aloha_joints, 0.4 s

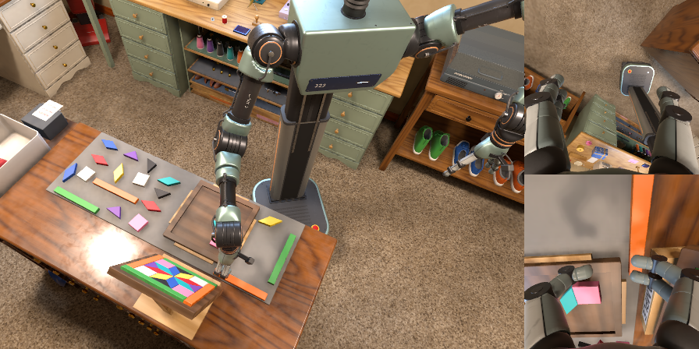R joints 17 23 76 22 -95 30, 503 -401 956, -1 0 -100, 81 -58 -1, 48, tips 0 -33 130, 12 32 131, -12 32 131. L joints -23 136 122 -61 47 -60, 412 361 1226, 0 0 -100, 0 -100 0, 126, tips 0 75 145, 12 -74 147, -12 -74 147. Torso joints 916. Base. Camera 877 -421 2084, -52 14 -84, 16 98 6
[-0.404, 2.379, 2.129, -1.061, 0.816, -1.044, 1.00, 0.000, 0.075, 0.145, 0.012, -0.074, 0.147, -0.012, -0.074, 0.147, 0.305, 0.397, 1.331, 0.383, -1.658, 0.532, 0.38, 0.000, -0.033, 0.130, 0.012, 0.032, 0.131, -0.012, 0.032, 0.131, 0.916, 0.000, 0.000, 0.000]

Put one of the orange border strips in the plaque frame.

[-0.396, 2.371, 2.135, -1.070, 0.822, -1.037, 1.00, 0.000, 0.075, 0.145, 0.012, -0.074, 0.147, -0.012, -0.074, 0.147, 0.556, 0.264, 0.967, 0.223, -1.539, 0.473, 0.38, 0.000, -0.033, 0.130, 0.012, 0.032, 0.131, -0.012, 0.032, 0.131, 0.916, 0.000, 0.000, 0.000]
